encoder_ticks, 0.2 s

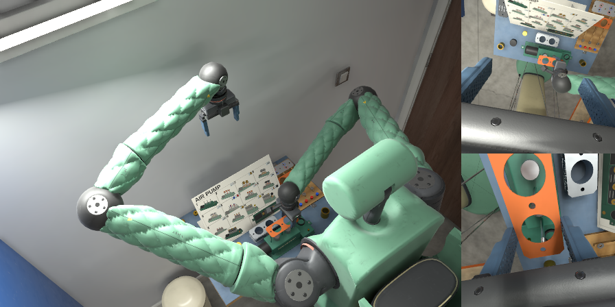R joints 80 32 -115 133 -118 74 15, 443 -35 168, 0 1 -100, 100 2 0, 55. L joints 120 42 -91 113 -63 98 -107, 632 114 709, 0 0 -100, 0 -100 0, 110. Torso joints 898. Base. Camera -205 496 1636, 58 -28 -76, -53 -84 -10
2964,2415,735,3561,705,2889,2223,55,3409,2522,1008,3337,1334,3161,833,110,898,0,0,2048

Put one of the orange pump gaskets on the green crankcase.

2960,2414,729,3556,698,2883,2223,53,3408,2522,1008,3336,1334,3161,833,110,897,0,0,2048
